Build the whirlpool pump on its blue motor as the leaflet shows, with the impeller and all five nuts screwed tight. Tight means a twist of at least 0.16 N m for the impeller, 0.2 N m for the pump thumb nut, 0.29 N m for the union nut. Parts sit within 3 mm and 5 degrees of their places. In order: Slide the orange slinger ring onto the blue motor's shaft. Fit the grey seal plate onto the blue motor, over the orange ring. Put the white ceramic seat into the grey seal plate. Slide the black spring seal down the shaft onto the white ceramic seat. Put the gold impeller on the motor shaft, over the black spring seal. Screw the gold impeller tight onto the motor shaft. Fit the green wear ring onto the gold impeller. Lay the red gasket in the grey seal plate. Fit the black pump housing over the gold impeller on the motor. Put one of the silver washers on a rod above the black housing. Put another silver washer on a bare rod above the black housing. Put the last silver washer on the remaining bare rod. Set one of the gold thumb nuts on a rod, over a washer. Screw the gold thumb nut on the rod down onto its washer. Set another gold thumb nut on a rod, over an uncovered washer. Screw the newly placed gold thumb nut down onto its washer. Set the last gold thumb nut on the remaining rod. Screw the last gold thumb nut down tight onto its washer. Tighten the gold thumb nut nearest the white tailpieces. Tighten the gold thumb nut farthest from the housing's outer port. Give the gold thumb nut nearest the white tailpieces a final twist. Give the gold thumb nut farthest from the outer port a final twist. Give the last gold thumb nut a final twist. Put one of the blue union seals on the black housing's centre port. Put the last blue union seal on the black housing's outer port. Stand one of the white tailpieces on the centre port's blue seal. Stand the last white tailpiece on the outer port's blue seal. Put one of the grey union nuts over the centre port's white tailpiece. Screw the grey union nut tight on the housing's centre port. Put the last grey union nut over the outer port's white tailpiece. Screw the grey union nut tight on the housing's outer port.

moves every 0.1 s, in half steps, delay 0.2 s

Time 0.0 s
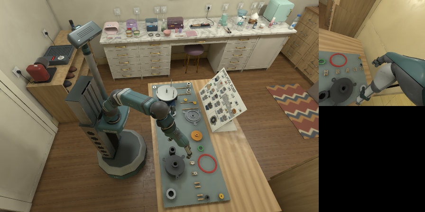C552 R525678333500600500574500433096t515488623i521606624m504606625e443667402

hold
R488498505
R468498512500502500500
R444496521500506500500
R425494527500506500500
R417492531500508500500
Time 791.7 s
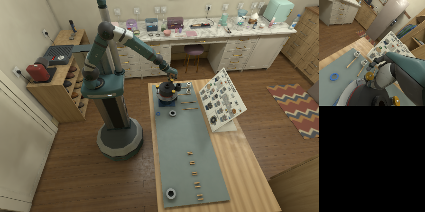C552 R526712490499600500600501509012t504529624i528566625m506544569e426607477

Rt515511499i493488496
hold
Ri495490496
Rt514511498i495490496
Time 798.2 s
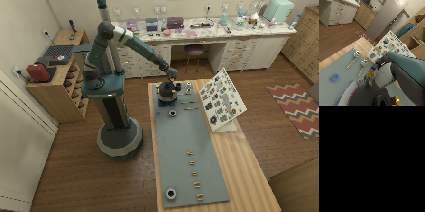C552 R526712490499600501600500508008t515532624i518565625m506545563e426607477

Rt501486500i500512500m500499505
Rt500488500i499511500m500500506
R500500500t500493500i499504500m500500506
Rt500499500i499498500m500500506
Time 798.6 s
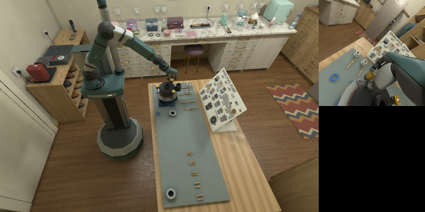C552 R526712490499600501600501508023t515522624i516574625m506544566e426607477

Ri500497500m500499505
hold
Rm500500502
hold
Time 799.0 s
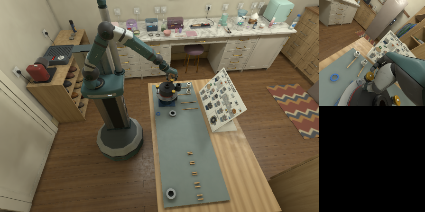C552 R526712490499600501600501508026t515518624i515575625m506543573e426607477

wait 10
R500500503497494500500
R498500504494492500500
R500500503
hold
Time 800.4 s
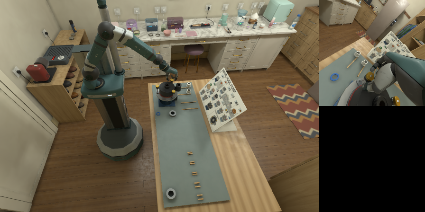C552 R526712490499600500599501510026t515518624i515575625m506543574e426607477

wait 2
Rt500505500i500495500
hold
Ri500495500
Rt500504500i500495500
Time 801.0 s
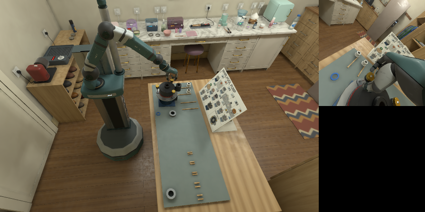C552 R526712491499600499599501511023t515520624i515573625m506543574e426608477

Rt500504500i500495500
Rt500504500i500495500
Rt500504500i500495500
Rt500504500i499500500
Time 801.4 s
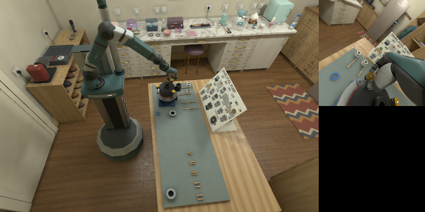C552 R526712491499600499599501511016t515525624i515568625m506543574e426608477

Rt500504500
Rt500504500i500501499
Rt500499500i501498500
Rt501511496i502486496m500500499
Rt502519493i503478493m500500497
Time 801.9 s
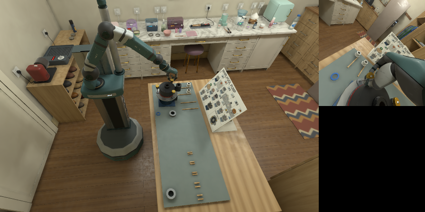C552 R526712491499600499599501511011t515529624i515567626m506544574e426608477

hold
Rt501518494i503480493m500500497
Rt502522492i504476491m500500497
Rt502525491i504474490m500500497
Rt503529488i506471487m500500497
Rt504532485i507467484m500500497
Rt504536482i507464481m500500497
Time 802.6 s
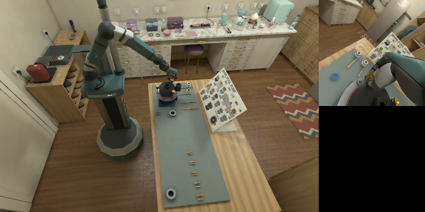C552 R526712491499600499599501511008t516531624i515563625m507544569e427608477

R499498499t505538480i508462479m500500497
Rm500500497
hold
hold
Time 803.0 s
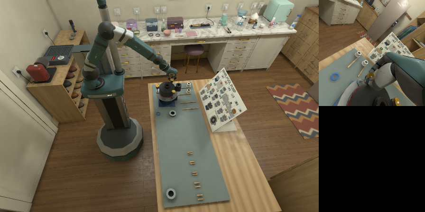C552 R526712491499600499599501511006t516532623i516563625m507544566e426608477

Rm500501499
hold
hold
hold
R500498500500500500500
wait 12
R500498497500502500500
R500498497503504500500
hold
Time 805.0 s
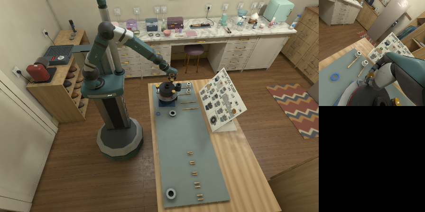C552 R526712491500600499599501511007t516533623i516563625m507545563e426608477

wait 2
Rt502520492i503479492
Rt501500500i500499500
Rt500498500i500502500
Rt500497500i500504500
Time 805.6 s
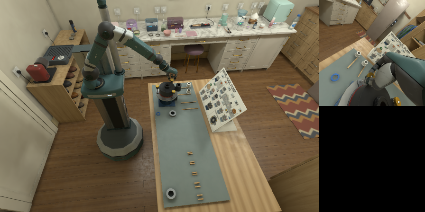C552 R526712491500600500600500510007t516532623i515564625m507545563e426607477

R499500499t500489500i500510500m500500502
Rt500486500i500513500m500499506
Rt500490500i500507500
Rt500497500i500501500m499500506
